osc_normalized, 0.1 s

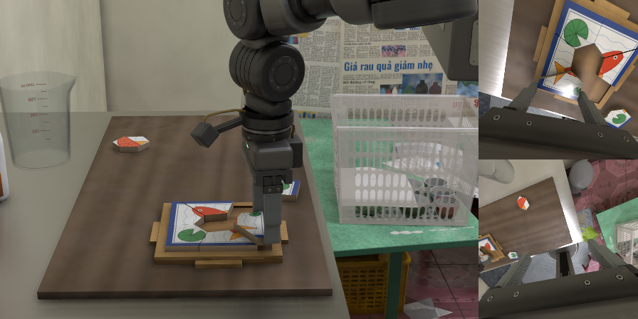R 524 -61 1253, 0 0 -100, 0 -100 0, 110. L 396 437 960, 0 0 -100, 24 -97 0, 77. Base. Camera 336 1394 1426, 9 -92 -37, -100 -10 -1

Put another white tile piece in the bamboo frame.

[0.000, 0.000, 0.000, 0.000, 0.000, 0.000, -1.00, 0.000, 0.000, -0.017, 0.000, 0.000, 0.000, -0.22, 0.000, 0.000, 0.000]
